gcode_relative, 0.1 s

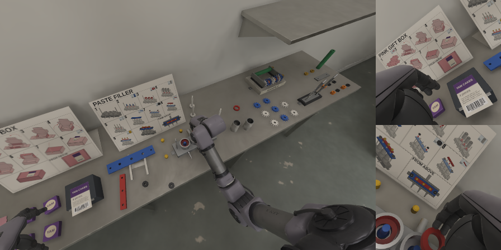R 507 -286 103, -2 -1 -100, 99 -13 -2, 36, tips 15 21 124, 23 72 125, 5 72 126, -12 42 56, -28 40 51. L 443 359 216, 0 0 -100, -100 0 0, 96, tips 15 12 123, 26 -105 124, 5 -106 125, -16 -106 122, -40 -102 103. Base. Head -34 58. Camera 217 -38 776, 44 -30 -85, -56 -83 0

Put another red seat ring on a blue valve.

T1 G91 G1 X-2.0 Y1.9 Z-5.8 A0.0 B0.0 C0.0 S21.1
